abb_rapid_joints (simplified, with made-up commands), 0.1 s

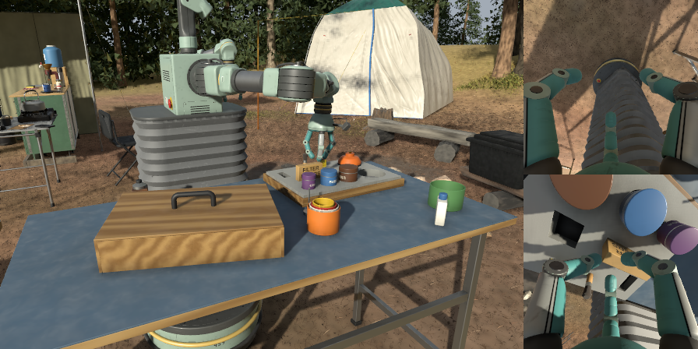R joints 93 73 -99 121 -123 105 13, 371 -371 113, -6 -1 -100, -100 -4 6, 31, tips 0 -23 146, 21 12 146, -21 12 146. L joints 114 83 -93 132 -121 130 -12, 303 386 240, 0 0 -100, 96 -28 0, 85, tips 0 51 147, 44 -26 146, -44 -25 147. Torso joints 354. Base. Camera -294 -1436 462, 37 87 -32, 92 -39 -2
T_ROB_R: MoveAbsJ [92.7,72.8,-99.0,121.2,-123.3,104.7,13.2], v10, fine, tool0;
T_ROB_R: g_MoveTo 31.4;
T_ROB_R: Set_thumb [0.0,-22.5,145.7];
T_ROB_R: Set_index [21.0,12.2,146.4];
T_ROB_R: Set_middle [-21.1,12.1,146.5];
T_ROB_L: MoveAbsJ [114.1,83.1,-93.4,132.5,-120.8,129.5,-12.1], v10, fine, tool0;
T_ROB_L: g_MoveTo 85.5;
T_ROB_L: Set_thumb [0.0,50.9,146.6];
T_ROB_L: Set_index [43.9,-25.6,146.4];
T_ROB_L: Set_middle [-43.8,-25.0,147.0];
Set_torso [354.3];
Set_base [0.0,0.0,0.0];

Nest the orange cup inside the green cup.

T_ROB_R: MoveAbsJ [92.7,72.8,-98.9,121.2,-123.3,104.8,13.2], v10, fine, tool0;
T_ROB_R: g_MoveTo 34.8;
T_ROB_R: Set_thumb [0.0,-25.5,146.7];
T_ROB_R: Set_index [21.9,13.1,146.4];
T_ROB_R: Set_middle [-21.1,11.8,146.4];
T_ROB_L: g_MoveTo 86.1;
T_ROB_L: Set_thumb [0.0,51.4,146.6];
T_ROB_L: Set_index [44.2,-25.9,146.4];
T_ROB_L: Set_middle [-44.2,-25.1,147.0];
Set_base [0.0,-0.2,0.0];
